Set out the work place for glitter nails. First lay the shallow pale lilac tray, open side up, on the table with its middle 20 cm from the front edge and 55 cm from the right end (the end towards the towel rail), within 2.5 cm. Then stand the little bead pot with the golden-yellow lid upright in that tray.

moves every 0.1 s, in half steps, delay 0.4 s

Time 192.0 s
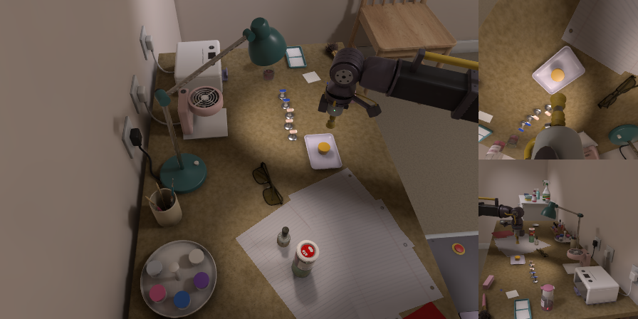C553 R556666400500600500462500407040e579618391

hold
hold
hold
hold
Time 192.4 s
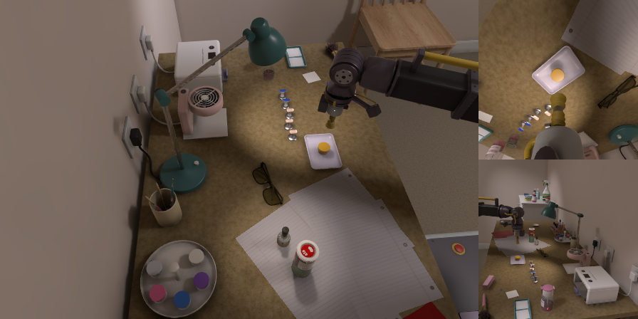C553 R556666400500600500462500407040e579618391

hold
hold
hold
hold
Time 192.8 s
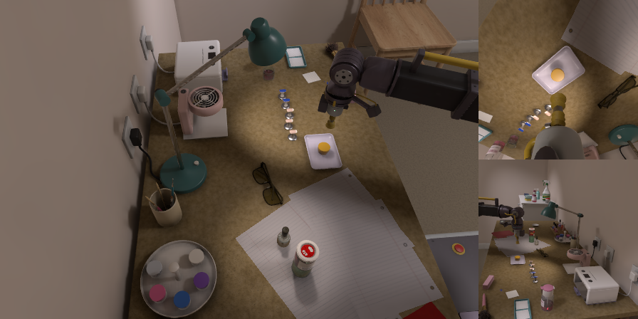C553 R556666400500600500462500407040e579618391

done
